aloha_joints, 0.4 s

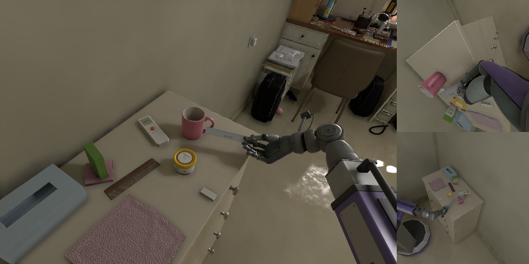R joints 102 92 51 56 -78 93, 121 -626 80, 92 -39 7, 2 -12 -99, 0, tips 15 44 121, 22 55 121, 4 54 123, -13 49 120, -28 55 107. Torso joints 607. Camera 426 -178 602, -21 -68 -70, -97 21 9
[1.776, 1.604, 0.051, 0.977, -1.362, 1.623, 0.00, 0.015, 0.044, 0.121, 0.022, 0.055, 0.121, 0.004, 0.054, 0.123, -0.013, 0.049, 0.120, -0.028, 0.055, 0.107, 0.607]

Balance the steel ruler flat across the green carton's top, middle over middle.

[1.630, 1.647, 0.099, 0.975, -1.482, 1.565, 0.00, 0.017, 0.061, 0.113, 0.020, 0.043, 0.116, 0.005, 0.045, 0.119, -0.013, 0.049, 0.120, -0.028, 0.054, 0.107, 0.607]
